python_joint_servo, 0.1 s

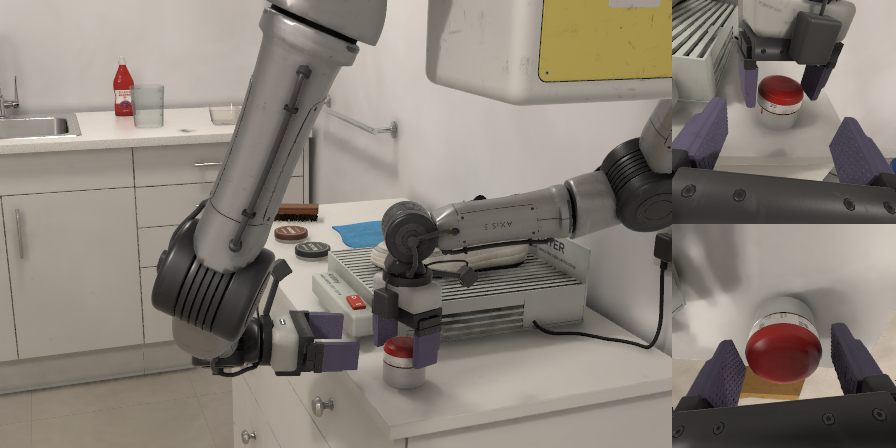R joints 30 8 -79 83 -149 82 148, 340 43 54, 0 0 -100, -96 -27 0, 79. L joints 7 22 -28 62 115 -82 61, 352 135 72, -13 -99 -9, -99 13 0, 94. Torso joints 622. Camera -674 507 562, 91 -32 -28, -33 -94 1
right.servo_j([0.521, 0.144, -1.384, 1.450, -2.600, 1.436, 2.576])
right.gripper.move(0.079)
left.servo_j([0.121, 0.378, -0.491, 1.080, 2.002, -1.428, 1.064])
left.gripper.move(0.094)
torso.move(0.622)

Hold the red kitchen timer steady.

left.servo_j([0.120, 0.378, -0.491, 1.081, 2.002, -1.427, 1.065])
